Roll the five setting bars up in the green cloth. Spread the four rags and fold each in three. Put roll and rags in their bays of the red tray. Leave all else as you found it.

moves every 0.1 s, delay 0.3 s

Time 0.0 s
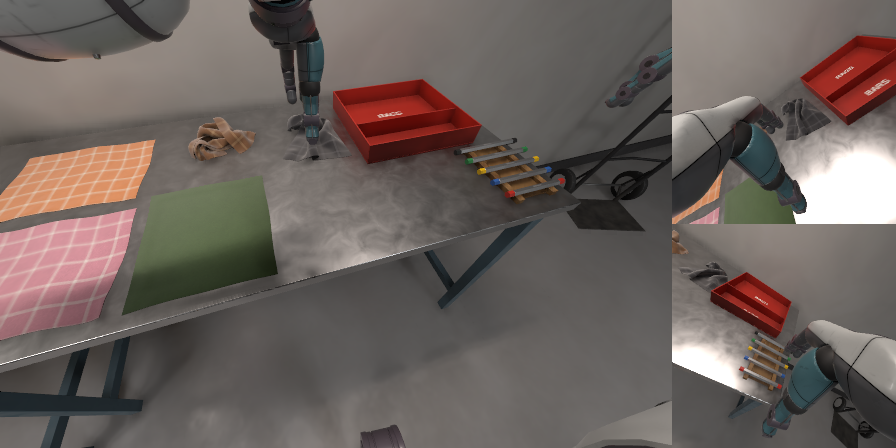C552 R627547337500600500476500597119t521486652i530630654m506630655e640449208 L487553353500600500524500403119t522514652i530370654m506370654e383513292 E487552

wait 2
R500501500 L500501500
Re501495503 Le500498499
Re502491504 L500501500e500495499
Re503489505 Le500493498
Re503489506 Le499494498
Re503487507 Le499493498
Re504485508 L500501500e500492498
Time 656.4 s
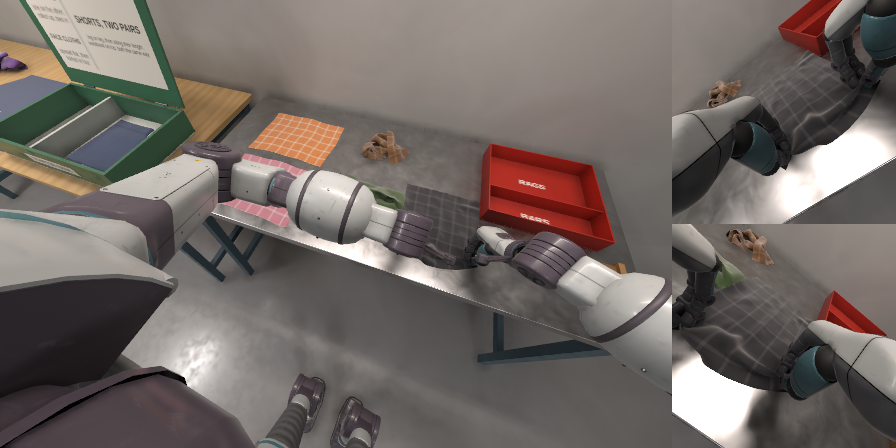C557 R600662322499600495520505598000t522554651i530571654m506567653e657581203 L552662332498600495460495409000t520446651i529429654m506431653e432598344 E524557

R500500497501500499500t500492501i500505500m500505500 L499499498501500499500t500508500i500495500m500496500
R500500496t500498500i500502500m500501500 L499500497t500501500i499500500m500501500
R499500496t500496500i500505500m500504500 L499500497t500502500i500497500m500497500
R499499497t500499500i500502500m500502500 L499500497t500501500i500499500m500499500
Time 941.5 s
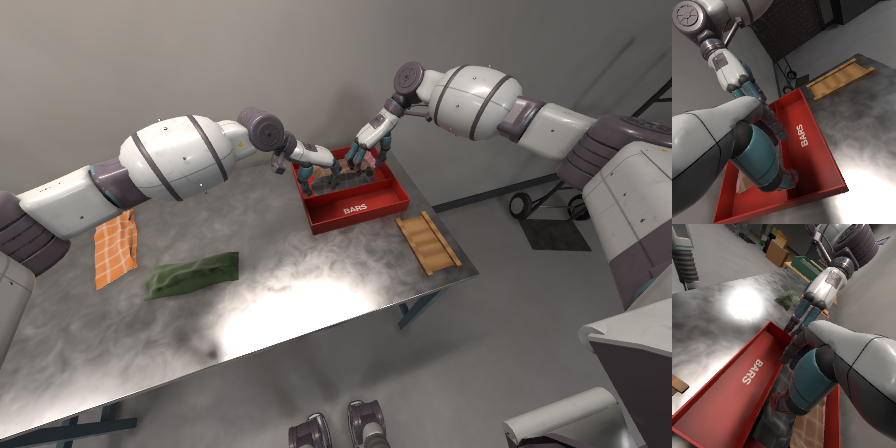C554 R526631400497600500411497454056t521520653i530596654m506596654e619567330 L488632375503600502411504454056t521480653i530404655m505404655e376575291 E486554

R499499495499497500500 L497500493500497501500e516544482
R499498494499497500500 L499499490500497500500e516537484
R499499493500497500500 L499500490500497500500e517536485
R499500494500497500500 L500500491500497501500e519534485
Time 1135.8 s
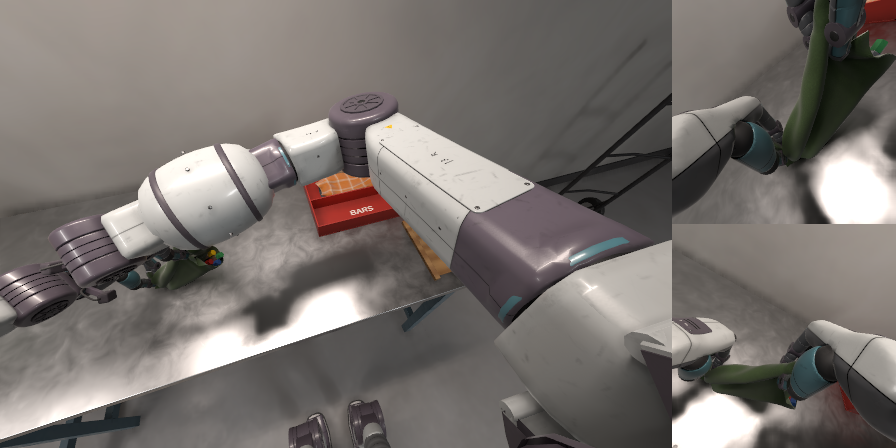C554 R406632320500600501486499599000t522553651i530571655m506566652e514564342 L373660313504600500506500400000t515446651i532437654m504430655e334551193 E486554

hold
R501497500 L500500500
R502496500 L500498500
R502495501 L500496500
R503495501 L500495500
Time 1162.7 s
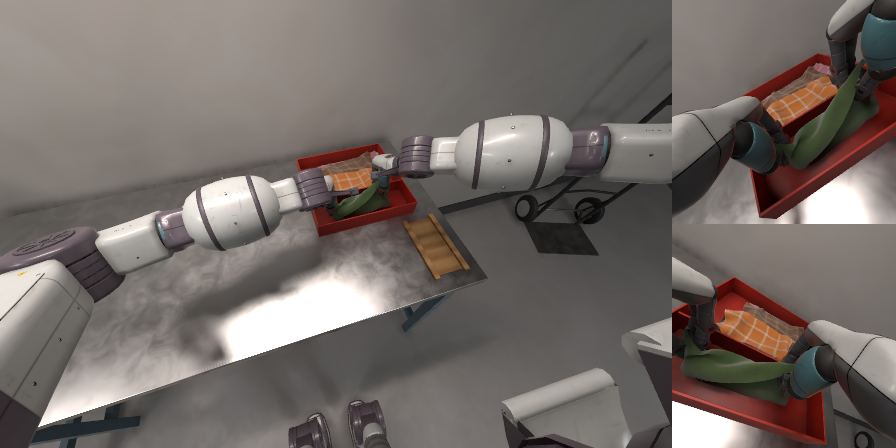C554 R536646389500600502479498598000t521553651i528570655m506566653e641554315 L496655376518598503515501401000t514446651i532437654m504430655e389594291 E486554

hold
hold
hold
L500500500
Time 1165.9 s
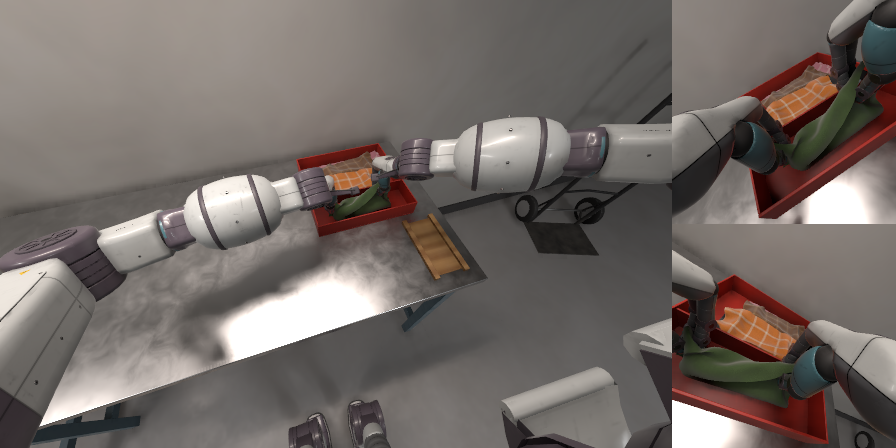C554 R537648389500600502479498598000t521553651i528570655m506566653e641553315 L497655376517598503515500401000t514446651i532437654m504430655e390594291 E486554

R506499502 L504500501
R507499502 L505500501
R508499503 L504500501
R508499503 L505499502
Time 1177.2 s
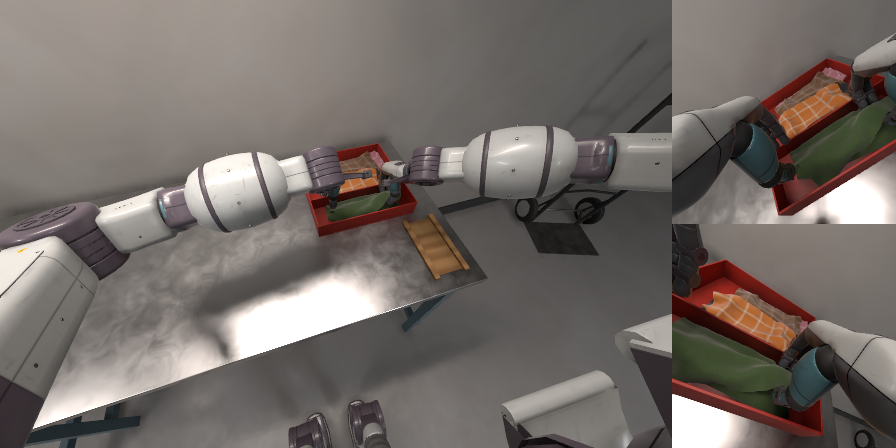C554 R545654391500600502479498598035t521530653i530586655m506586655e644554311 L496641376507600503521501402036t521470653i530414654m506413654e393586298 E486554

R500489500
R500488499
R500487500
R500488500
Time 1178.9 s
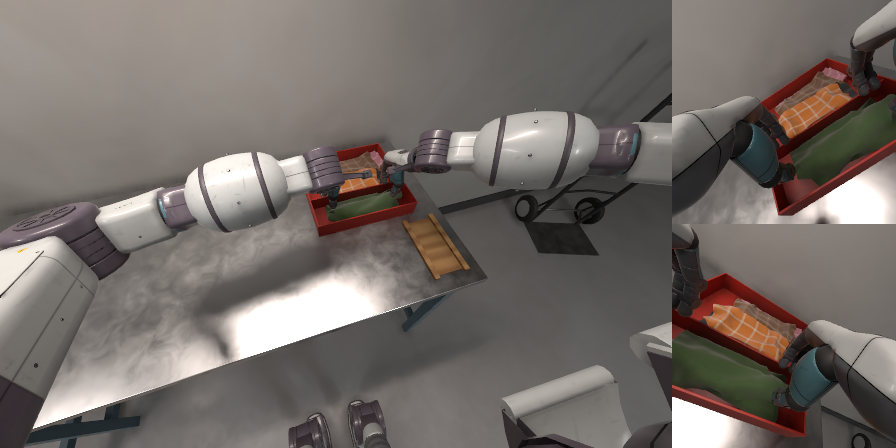C554 R545644391500600502477498597038t521529653i530587655m506587655e647551309 L496641376507600503521501402036t521470653i530414654m506413654e393586298 E486554

R502509501500495501500e500499500
R501509500500496500500
R500507500
R500508500
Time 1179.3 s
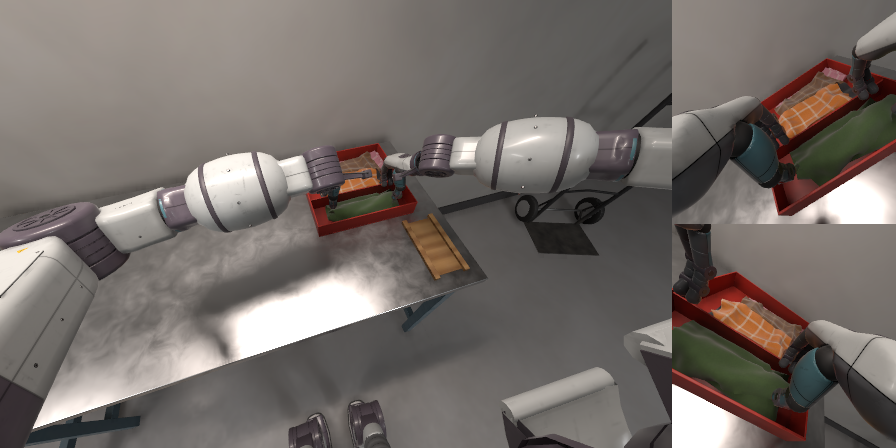C554 R546647391499600503468497595041t521527653i530589655m506589655e648552308 L496641376507600503521501402036t521470653i530414654m506413654e393586298 E486554

R500507500
R500507500
R500507500
R500506500
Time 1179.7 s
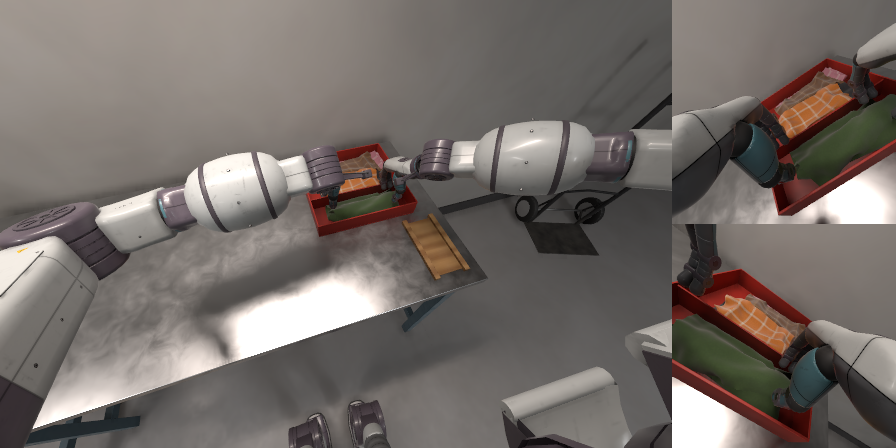C554 R547651392499600503465497593041t521527653i530589655m506589655e647552308 L496641376507600503521501402036t521470653i530414654m506413654e393586298 E486554

R500506500
R500505500
R500505500
R501506500m500501500
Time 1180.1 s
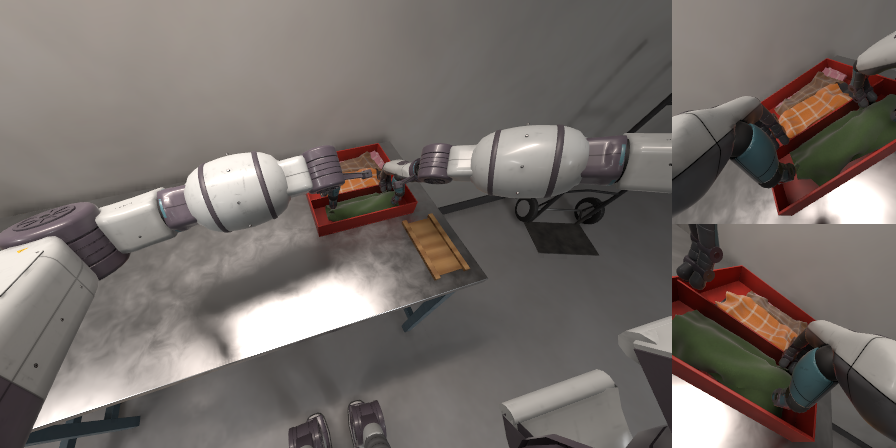C554 R547654391499600503465497593041t521527653i530589655m506589655e647553309 L496641376507600503521501402036t521470653i530414654m506413654e393586298 E486554

hold
hold
Rm500504501
Rm500505501
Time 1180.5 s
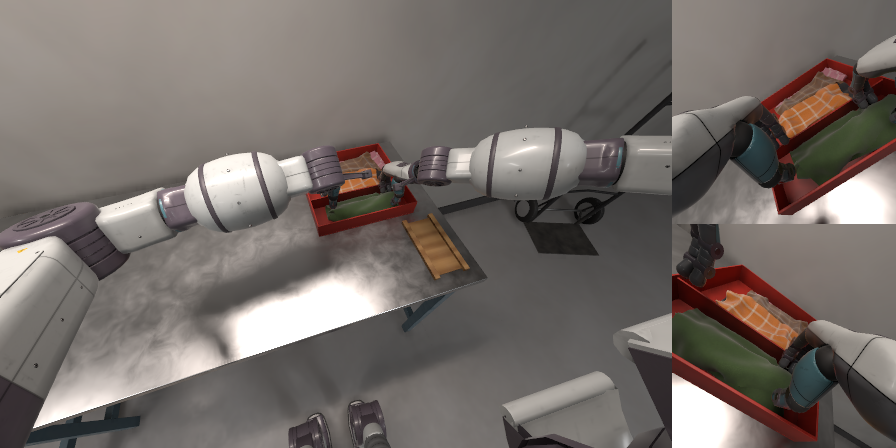C554 R547655392499600504465496593040t521527653i530589655m506586654e647554309 L496641376507600503521501402036t521470653i530414654m506413654e393586298 E486554

Rt500501500i500499500
R500501501m499505501
R500502500t500502500i500498500m499502501
R500502499t500504499i500498499m500501500
R501503498t501508499i500495499m500499500
R501502498t501512497i500493498m500496499
R501501498t501514497i500491498m500495499
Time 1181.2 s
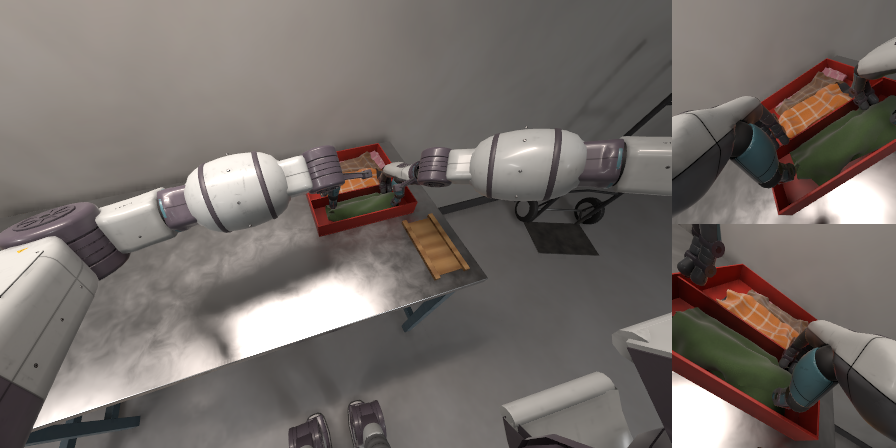C554 R547656391499600504465496593038t521529653i530587655m505586654e647554309 L496641376507600503521501402036t521470653i530414654m506413654e393586298 E486554

Rt501512497i500492498m500495499
R500501499t501510498i500493499m500496499
Rt500507498i500495499m500496499
Rt500503500i500497500m500497500
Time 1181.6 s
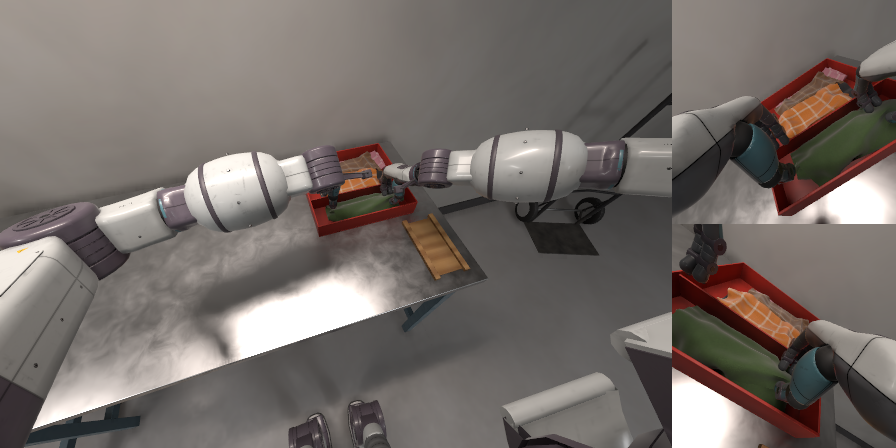C554 R547656390499600503465497593022t522540651i530581653m506583653e647554308 L496641376507600503521501402036t521470653i530414654m506413654e393586298 E486555

Rt500501500
R500501501t500502500i500497500m500498500
Rt500503500i500496500m500497500
R499501501t500505499i500495499m500497500
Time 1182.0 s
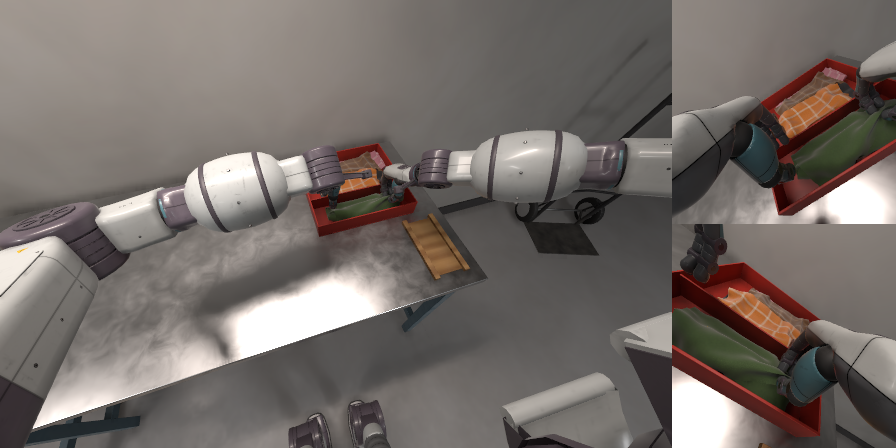C554 R547656390499600503465497593008t523548649i530575652m506578653e647554308 L496641376507600503521501402036t521470653i530414654m506413654e393586298 E486554

R500501501t500506499i500494499m500496500
R500502501t501507498i500494498m500496499
Ri500494498
Rt500506498m500497499 L500500500
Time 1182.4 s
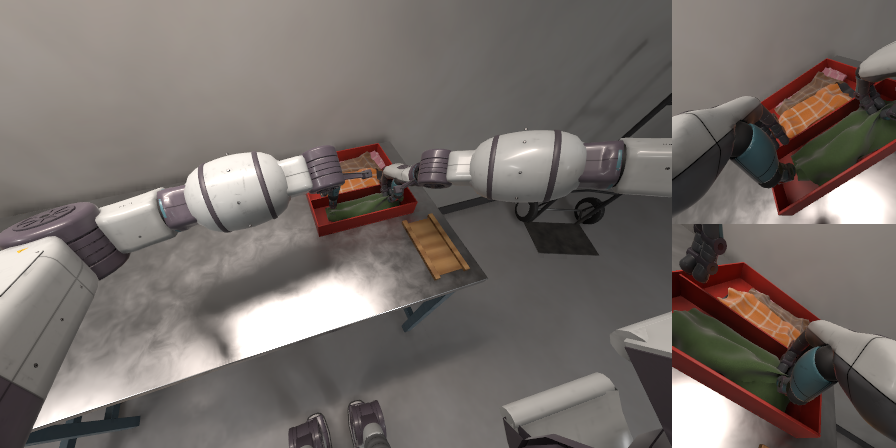C554 R547657390499600503465497593003t523550650i530572652m506575653e647554309 L496641376507600503521501402036t521470653i530414654m506413654e393586298 E486554

R500502501m500498500
Rt500506498
Rt500507498i499494498
Ri499493498m500498500
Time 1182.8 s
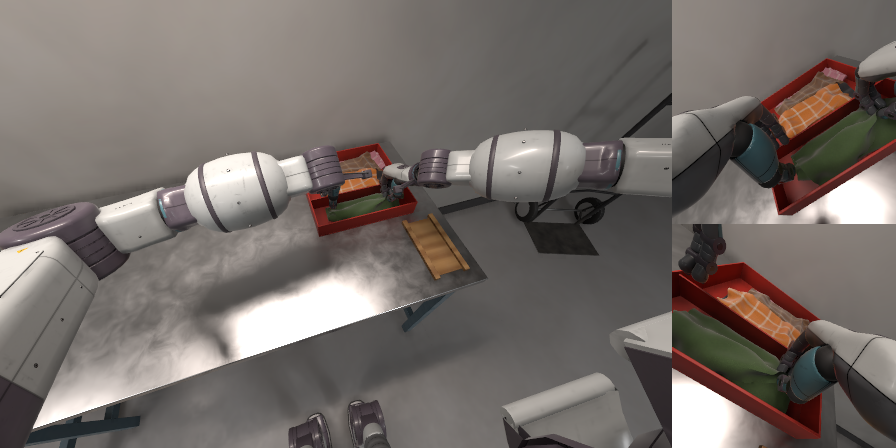C554 R547657391499600503465497593000t523552649i530571652m506572652e647555309 L496641376507600503521501402036t521470653i530414654m506413654e393586298 E486554

R501502501
hold
Rt501508498i500492498m501497499
R500501500
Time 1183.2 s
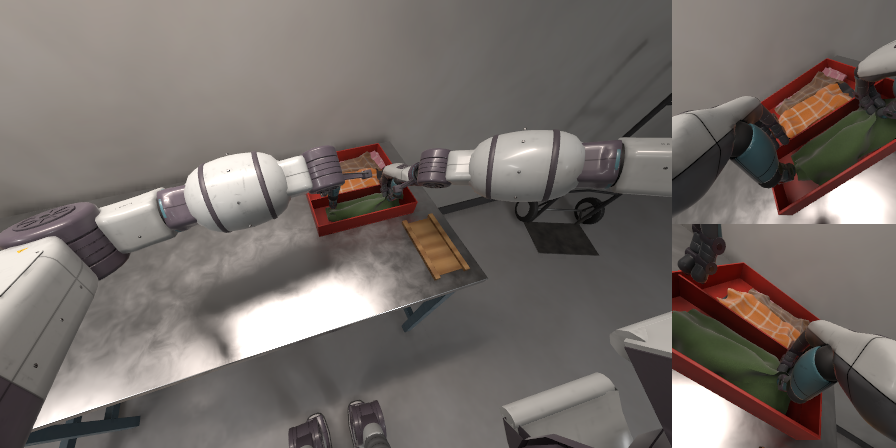C554 R547657391499600503465497593000t522552650i530571653m506572653e647555309 L496641376507600503521501402036t521470653i530414654m506413654e393586298 E486554

R501500500
Rt501509497i500491497m500496499
hold
R500501500
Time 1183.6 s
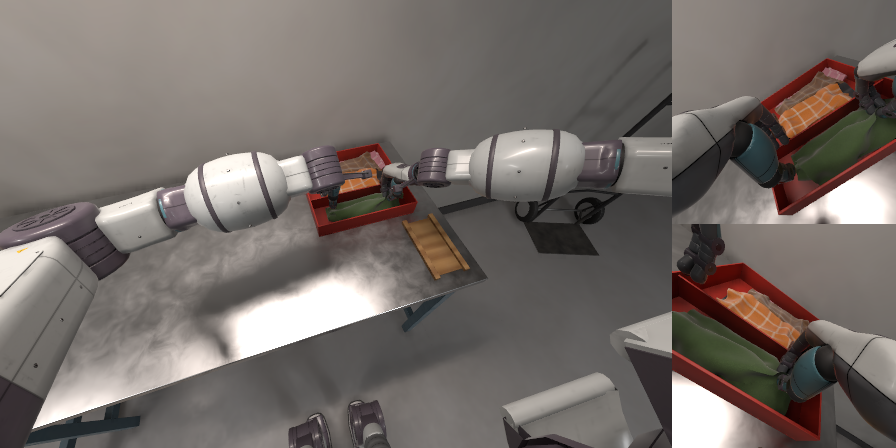C554 R547656391499600503465497593000t523552650i530571653m506571653e646555309 L496641376507600503521501402036t521470653i530414654m506413654e393586298 E486554

hold
hold
hold
Rt502518493i499485495m500494498
Rt502522490i499482493m500492497
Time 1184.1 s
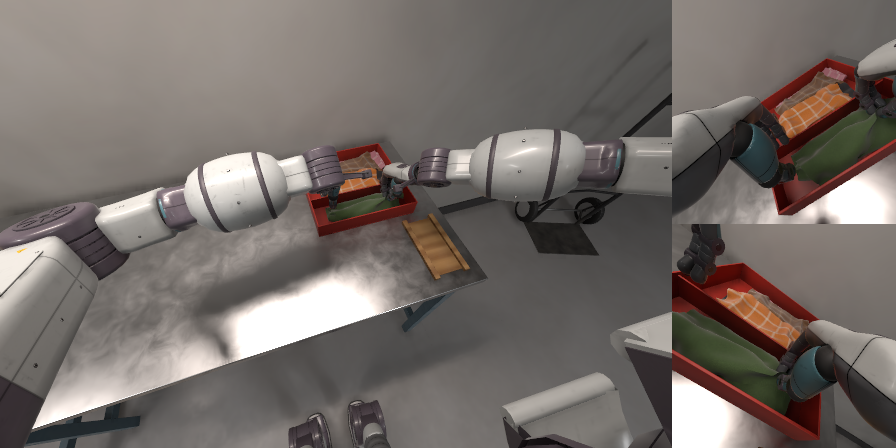C554 R547656391499600503465497593000t523552650i530571653m506570653e647554309 L496641376507600503521501402036t521470653i530414654m506413654e393586298 E486554

R500500500
Rt503523490i499481493m501492497
R501500500
Rt503524489i500481492
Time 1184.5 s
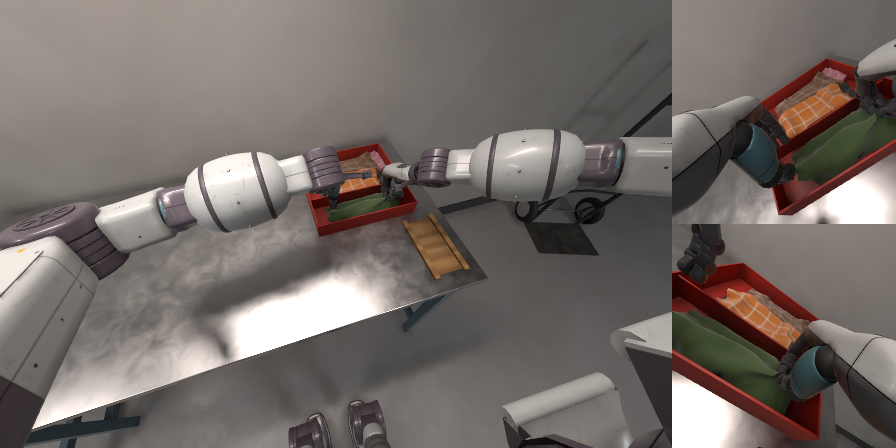C554 R547656391499600503465497593000t522552651i530571654m506569653e647554309 L496641376507600503521501402036t521470653i530414654m506413654e393586298 E486554

R500500500t503525489i500480492m500493497
R500499500
R499498501
R499496502
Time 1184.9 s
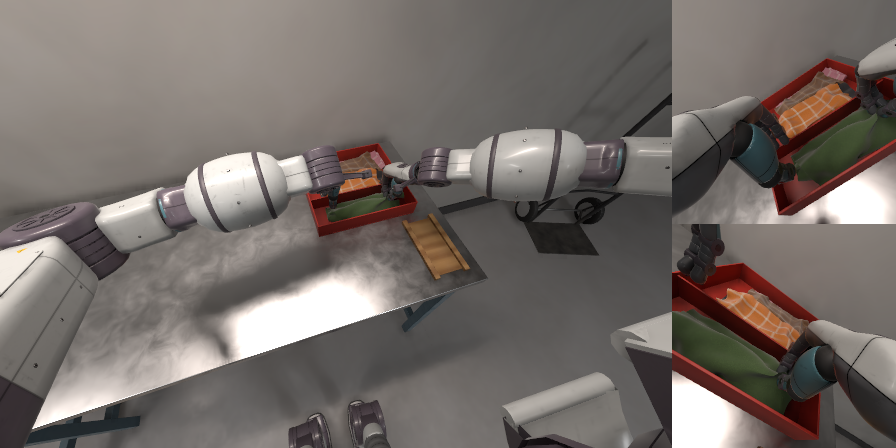C554 R547656391499600503465497593000t522552651i529570654m506567653e647554309 L496641375507600503521501402036t521470653i530414654m506413654e393586298 E486554

R499495502
R500495502t503525489
R500495502
R499495502e499495502
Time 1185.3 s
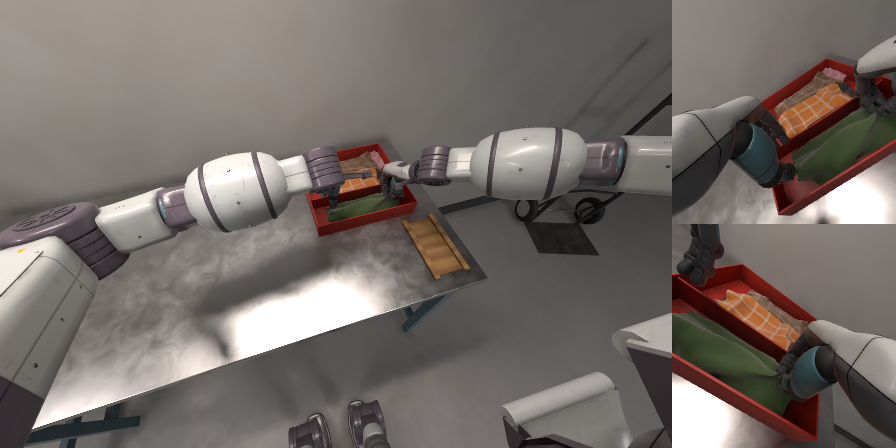C554 R547655391499600503465497593000t522552651i529570654m506567653e647554309 L496641375507600503521501402036t521470653i530414654m506413654e393586298 E486554

R499494502i500479491m501492496
R499493503
R499493503i499479491
R499493503t503525489
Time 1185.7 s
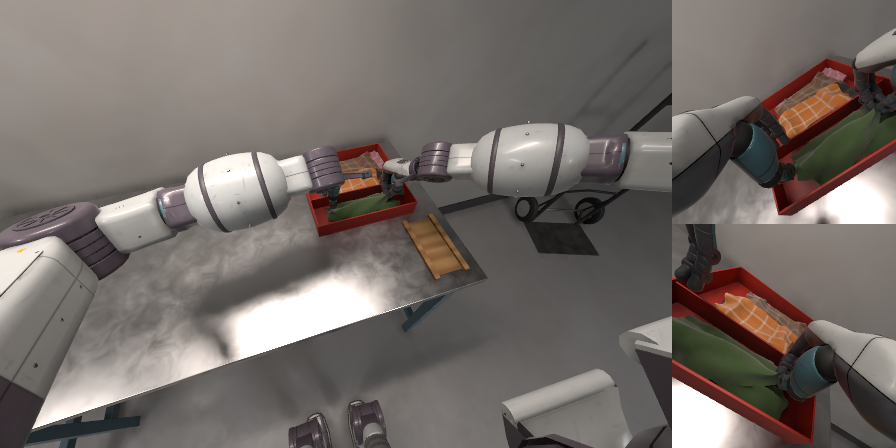C554 R547653392499600503465497593000t522553651i529570654m506567653e647553309 L496641376507600503521501402036t521470653i530414654m506413654e393586298 E486554

R499493503
R499493503
R499493503
R498493503
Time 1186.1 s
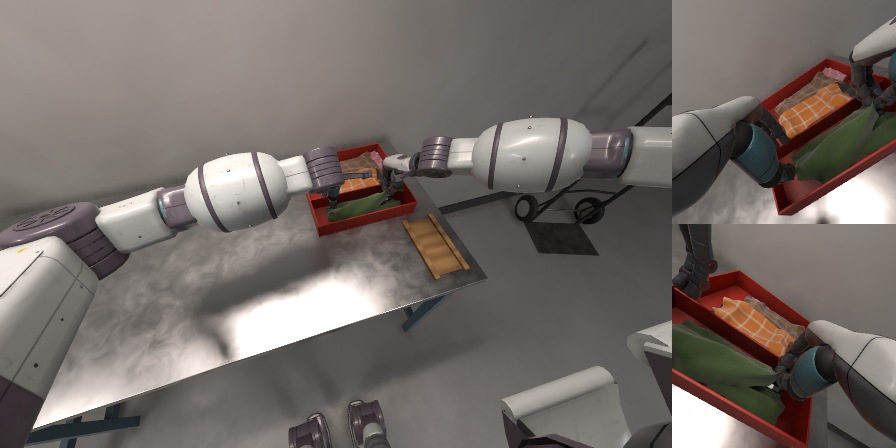C554 R546650393499600503465497593000t522554651i532569654m506567653e646552309 L496641376507600503521501402036t521470653i530414654m506413654e393586298 E486554

R499494503
R499494503
R499494502
R499495502
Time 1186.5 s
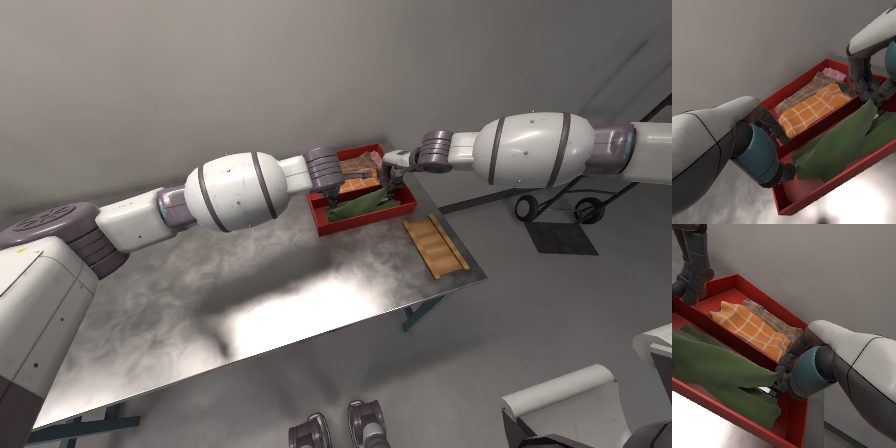C554 R545647395499600503465497593000t522554651i532570654m506567653e646551310 L496641376507600503521501402036t521470653i530414654m506413654e393586298 E486554

R500496502
R500496502
R500497501
R500498500
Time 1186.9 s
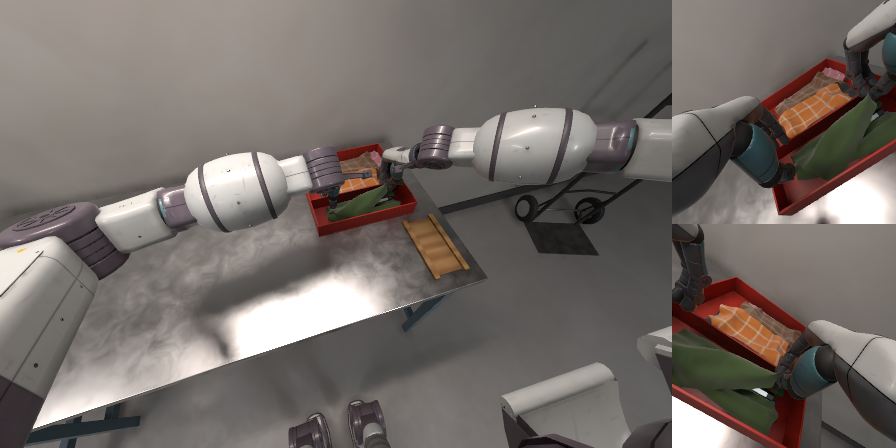C554 R545645396499600503465497593000t522554651i532570654m506567653e646550310 L496641376507600503521501402036t521470653i530414654m506413654e393586298 E486554

R500499500
hold
hold
L503501501500501500500t500498500i500501500
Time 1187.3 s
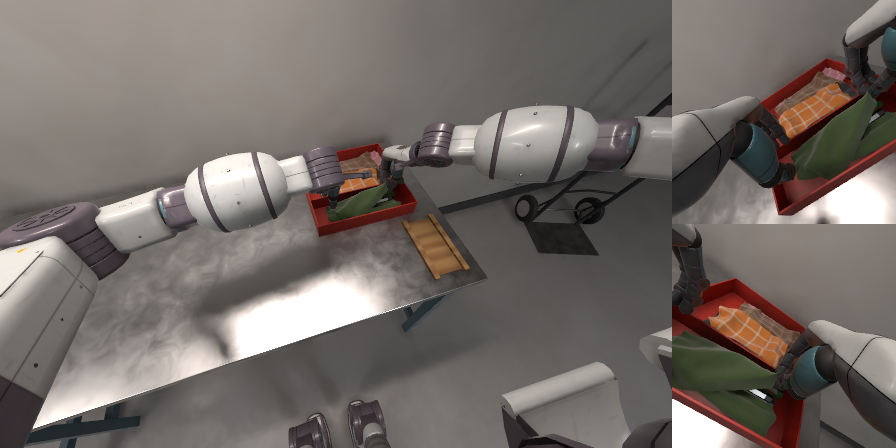C554 R545643396499600503465497593000t522554651i532570654m506567653e646550310 L496641376507600503521501402036t521470653i530414654m506413654e393586298 E486554

L506501502500502500500t500495499i500503499m500502499
R500500500 L510502502500503500500t500499500i500501500m500501500
L512503503500503500500t500501500i500499500
L514504504500504500500e509499506
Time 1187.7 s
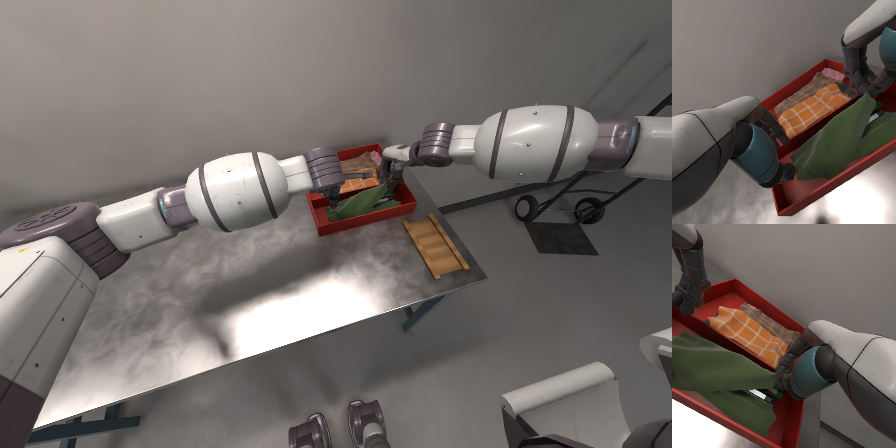C554 R545643396499600503465497593000t522554651i532570654m506567653e646550310 L496641376507600503520501402036t521470653i530414654m506413654e393586298 E486554

L516503504500505500500e510498507
L517503504500505500500e510499506
L516504504500504500500e511501505
L516504504500504499500e510502505
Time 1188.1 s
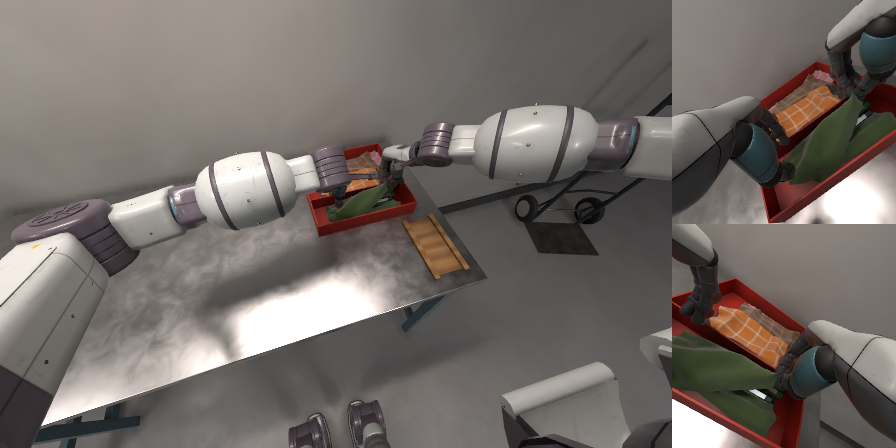C554 R545643396499600503465497593000t522554651i532570654m506567653e646550310 L501642377507600502516501401034t521469653i530415654m506414654e396587300 E486554

L515504504500504499500e509502505
L513505503500504500500e508502504
L512504503501504500500e508501503
L508505502
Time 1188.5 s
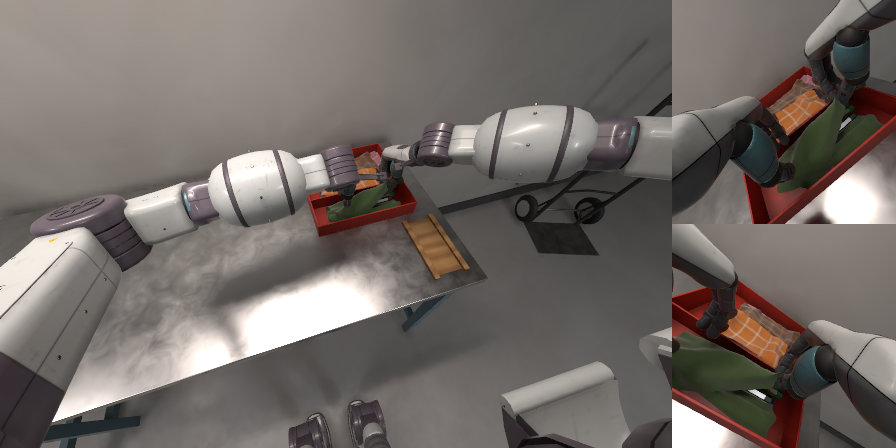C554 R545643396499600503465497593000t522554651i532570654m506567653e646550310 L508644379507600502509501400035t521469653i530414654m506414654e401587303 E486554

L504506501500501500500
L502506500
L501507500
L501509500
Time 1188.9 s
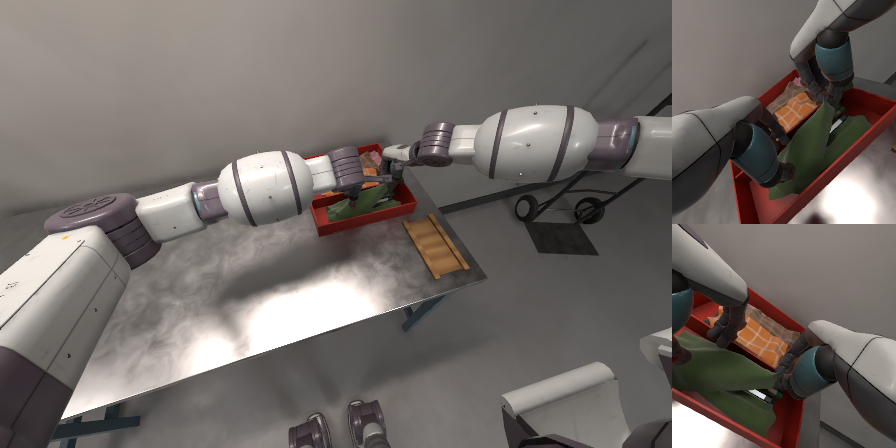C554 R545643396499600503465497593000t522554651i532570654m506567653e646550310 L513646380507600502504501400035t521469653i530414654m506414654e404587304 E486554

L500510500
L500510500
L500510500
L500509500
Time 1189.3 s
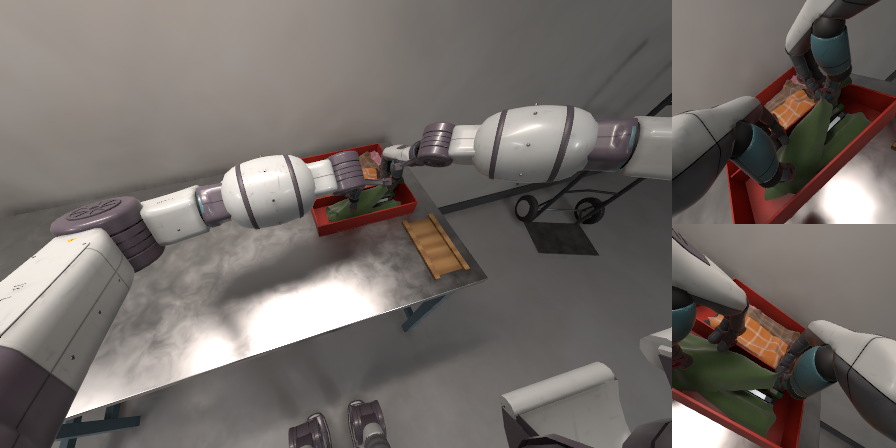C554 R545643396499600503465497593000t522554651i532570654m506567653e646550310 L513649380507600501504501400035t521469653i530414654m506414654e405589304 E486554

L500508500
L500507500
L500505500
hold
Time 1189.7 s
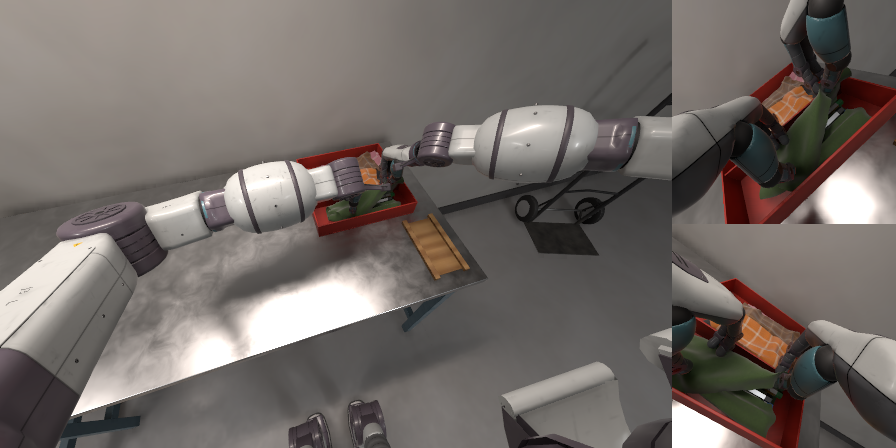C554 R545643396499600503465497593000t522554651i532570654m506567653e646550310 L513653380507600501504501400035t521469653i530414654m506414654e406591303 E486554

L500501500
hold
hold
L500500500
Lt500499500i500502500m500501500
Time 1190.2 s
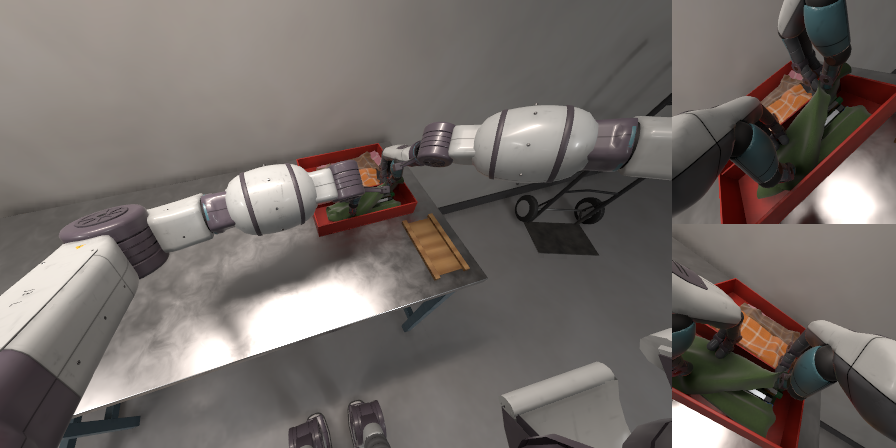C554 R545643396499600503465497593000t522554651i532570654m506567653e646550310 L513655380507600501503501400035t521469653i530414654m506415654e406592302 E486554

Lt500496500
L500501501t501492498i500505499m500502499
L500502501t501489498i500506499m500504499
L500502501t501489497i500507498m500504499e499497501
L499502502t500493499i500504499
Lt500494499i500504499m500503500
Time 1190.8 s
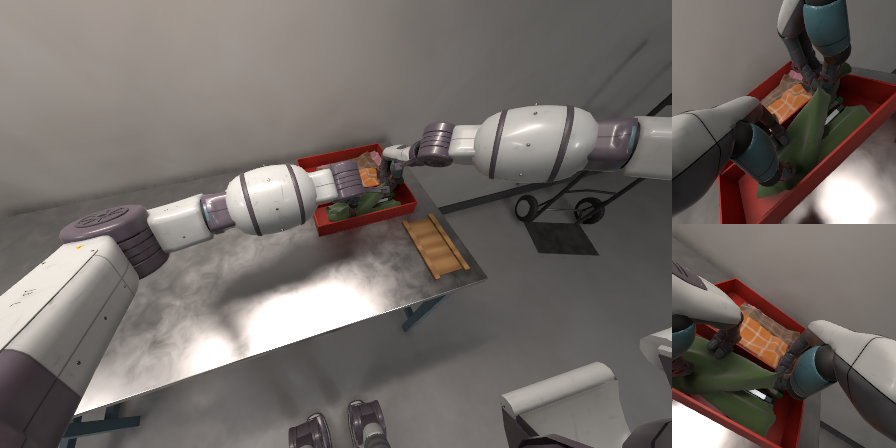C554 R545643396499600503465497593000t522554651i532570654m506567653e646550310 L513655380507600501504501400030t522466653i530416654m506416654e406592302 E486554

L500501501i500503500
Li500503500m500502500
L500501500t500498500i500502500m500503500
Lt500497500i500503500m500503500
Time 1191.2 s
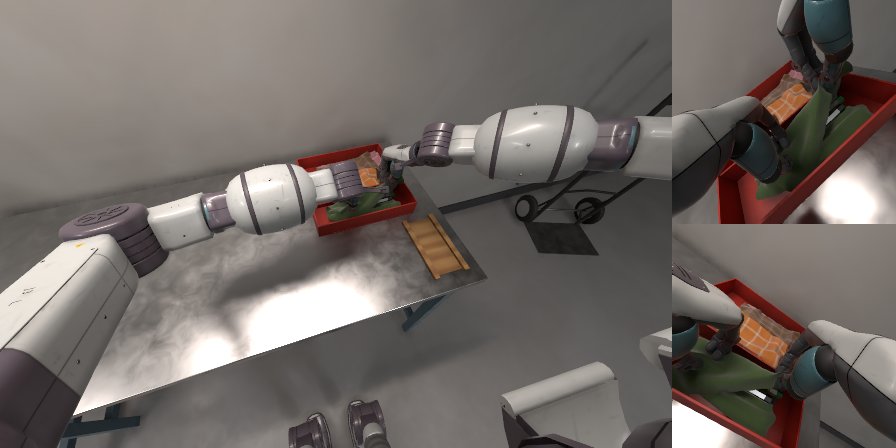C554 R545643396499600503465497593000t522554651i532570654m506567653e646550310 L513656381507600501503501400014t523456650i530423652m506420653e406592303 E486554

L500501500t500496500m500503500
L500501500t500495499i500504500m500503500
Lt500495498i500504499m500503499
L500501499t500495499i500505499m500504500
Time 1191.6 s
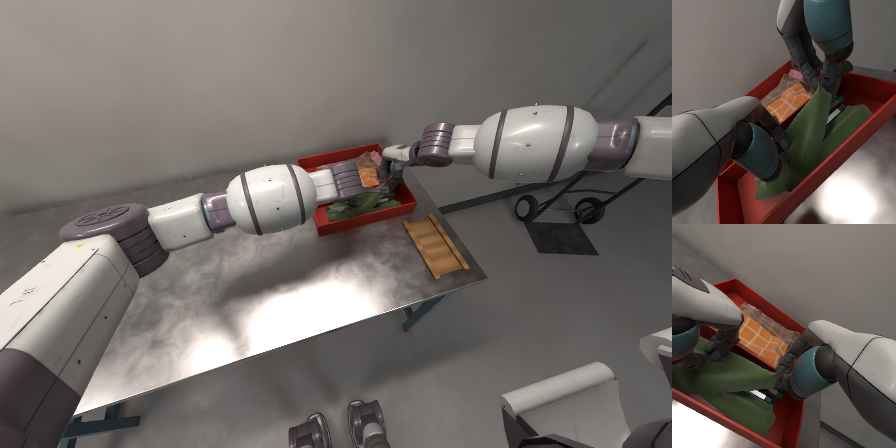C554 R545643396499600503465497593000t522554651i532570654m506567653e646550310 L513656381507600501504501400007t523452650i530426652m506424653e406592302 E486554

Lt500496499m500503499
L500501499
Lt500495499i500505499m500503500
Lt500494499m500503500
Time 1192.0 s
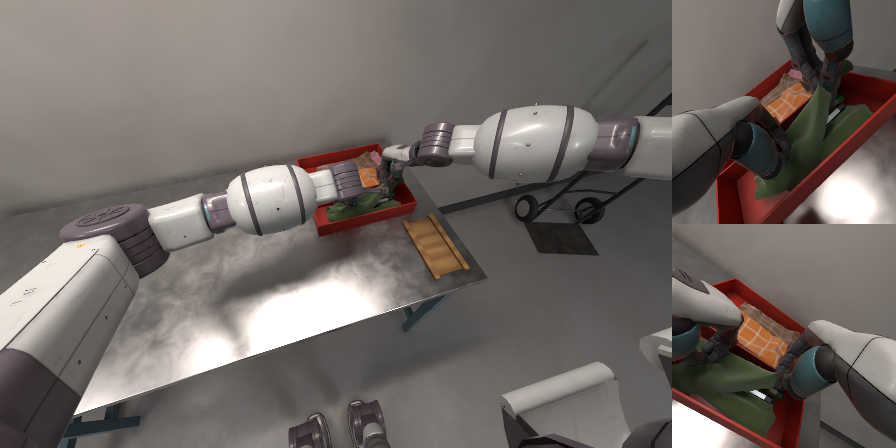C554 R545643396499600503465497593000t522554651i532570654m506567653e646550310 L513657381507600501504501400000t523448649i530430652m506427653e406592302 E486554

Lt500492497i500507498m500504499
L501501499t501490496i499509497m500505498
Lt501487495i499511496m501506498
Lt502483493i499513495m501507497
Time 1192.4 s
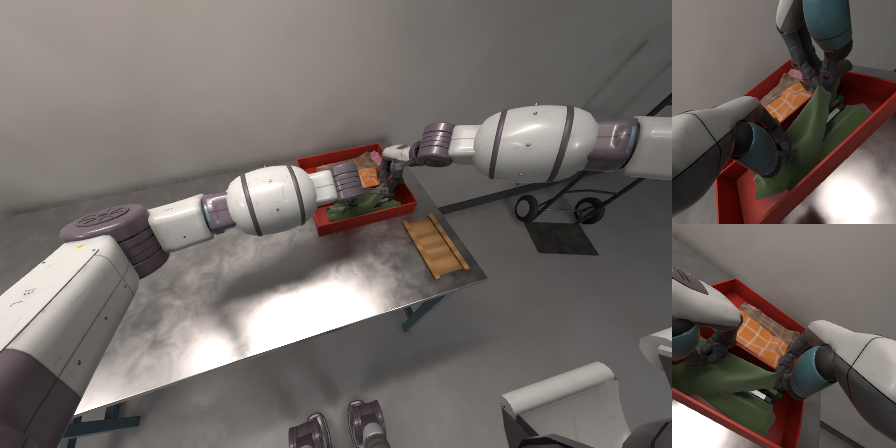C554 R545643396499600503465497593000t522554651i532570654m506567653e646550310 L513657381507600501504501400000t523447650i530431653m506429653e406592302 E486554

Lt502482492i500513494m501507497
Lt503482492i500515494m500505498
L500498500t503482492
L500497500t504481492
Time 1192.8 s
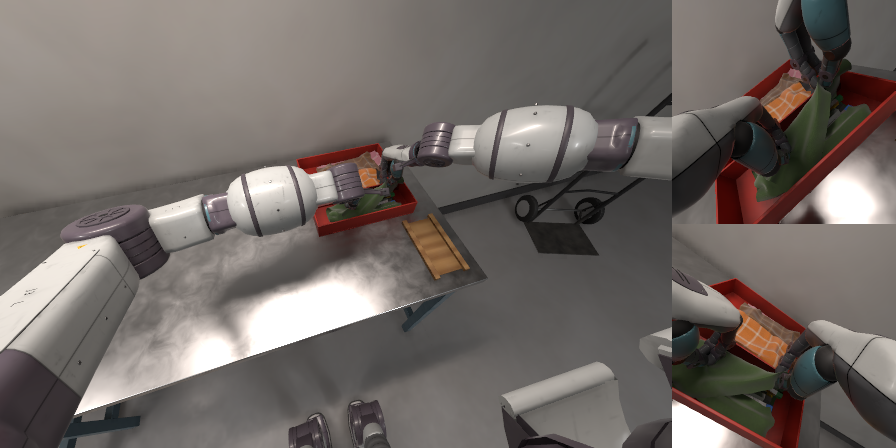C554 R545643396499600503465497593000t522554651i532570654m506567653e646550310 L513657380507600501504501400000t522443649i529433652m506434652e406592302 E486554

L500497500i499517493m500504499
L500497500t504481491
L500497500t504481491i499519492m500505498
Lt500510504i500498501m500496503
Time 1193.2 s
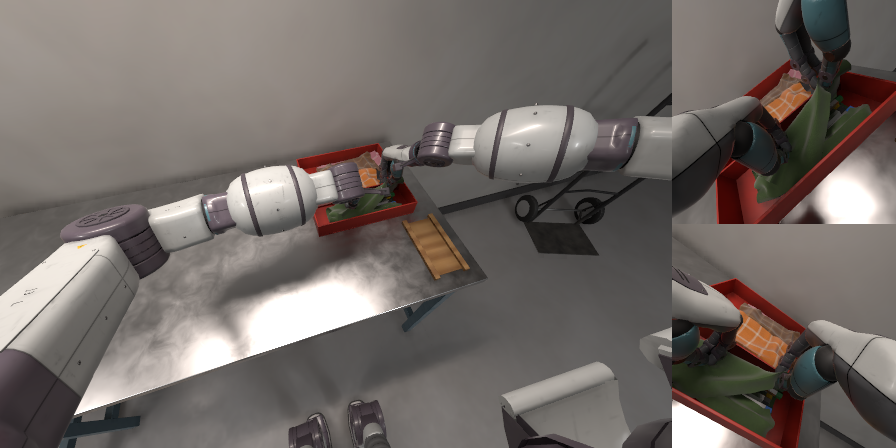C554 R545643396499600503465497593000t522554651i532570654m506567653e646550310 L513656380507600501504501400000t521442649i530432653m506436651e406592302 E486554

Lt500506504i500501501m500499503
Li500502501
Li500504500
Lt501496499i500504499m500502499
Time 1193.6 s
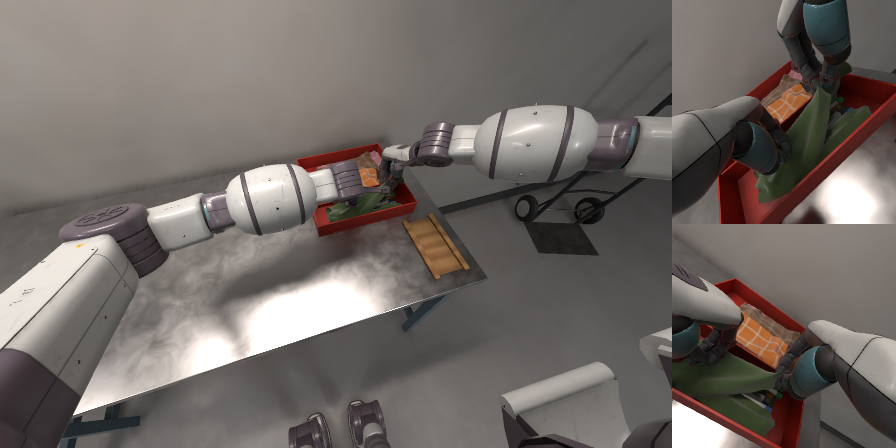C554 R545643396499600503465497593000t522554651i532570654m506567653e646550310 L513655380507600501504501400000t521442649i530432654m506437652e406592302 E486554

L500499500m500501499
L499496500t501502499i499497499m500495499
L499493500t500511500i500491500m500491500
L499491500t500514501i500489501m500487501
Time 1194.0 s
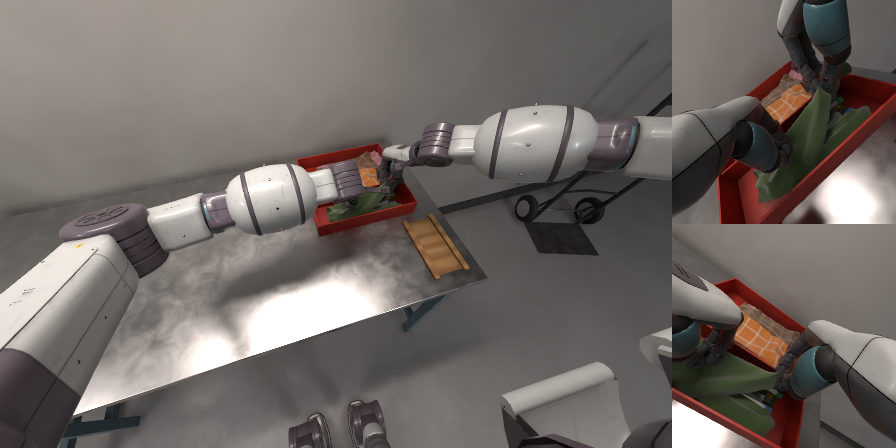C554 R545643396499600503465497593000t522554651i532570654m506567653e646550310 L513655380507600501504501400000t521449653i530433655m506436655e406592302 E486554

L499490500t500512501i500492501m500490501
L499490500i500496500
L499490500
R500500501500499500500 L499491499e497493502
